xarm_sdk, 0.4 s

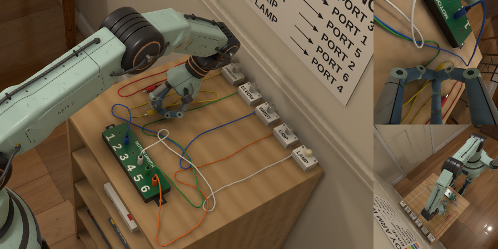R 467 138 27, -61 7 -79, -30 90 31, 1, tips 0 -9 133, 6 3 130, -8 6 133. Base. Camera -89 -635 1249, 39 46 -80, 84 -53 11
arm.set_servo_cartesian([466.9, 138.4, 27.2, 158.9, -32.0, -150.1])
arm.set_gripper_position(8)
arm.move_thumb(0.0, -9.2, 132.5)
arm.move_index(6.0, 3.3, 130.1)
arm.move_middle(-7.8, 6.0, 132.9)
base.move(0.0, 0.0, 0.0)

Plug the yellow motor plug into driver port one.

arm.set_servo_cartesian([466.4, 138.5, 33.2, 158.8, -32.1, -150.0])
arm.set_gripper_position(0)
arm.move_thumb(0.0, -5.0, 129.5)
arm.move_index(4.1, 2.9, 129.4)
arm.move_middle(-2.4, 1.5, 128.7)
base.move(0.1, 0.0, 0.0)
